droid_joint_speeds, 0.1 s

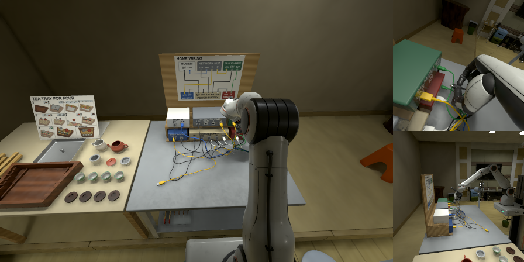R joints 3 34 91 -66 59 114, 734 -172 129, 31 -1 -95, -10 -100 -2, 0, tips 24 52 154, 26 80 157, 9 64 89, -15 61 79, -31 59 72. Torso joints 520. Base. Head -2 42. Camera 25 153 794, 74 -3 -67, -3 -100 0

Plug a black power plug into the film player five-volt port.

[0.01, 0.04, -0.06, 0.01, 0.00, -0.02, 1.00, 0.000, 0.000, 0.000, 0.000, 0.000, 0.000, 0.000, 0.000, 0.000, 0.000, 0.000, 0.000, 0.000, 0.000, 0.000, 0.000, 0.000, 0.000, 0.00, 0.00, 0.00]
